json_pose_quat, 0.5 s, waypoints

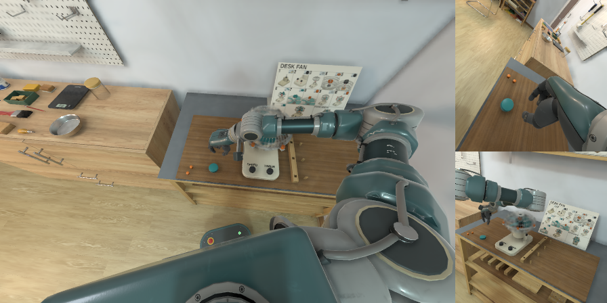R 435 -57 158, 2 4 -100, 48 88 5, 15, tips 15 26 125, 15 68 125, 6 43 74, -10 40 66, -21 39 60. Base. Head -14 60. Camera 118 -20 724, 48 -11 -87, -23 -97 0
{"arm": {"position": [0.435, -0.057, 0.158], "rotation": [0.006, 0.246, 0.969, 0.024], "gripper": 0.015, "thumb": [0.015, 0.026, 0.125], "index": [0.015, 0.068, 0.125], "middle": [0.006, 0.043, 0.074], "ring": [-0.010, 0.040, 0.066], "little": [-0.021, 0.039, 0.060]}, "base": [0.000, 0.000, 0.000], "head": [-0.236, 1.052]}

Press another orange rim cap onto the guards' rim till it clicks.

{"arm": {"position": [0.465, 0.088, 0.061], "rotation": [0.020, 0.421, 0.906, 0.023], "middle": [0.006, 0.043, 0.073], "ring": [-0.010, 0.040, 0.065], "little": [-0.021, 0.039, 0.059]}}
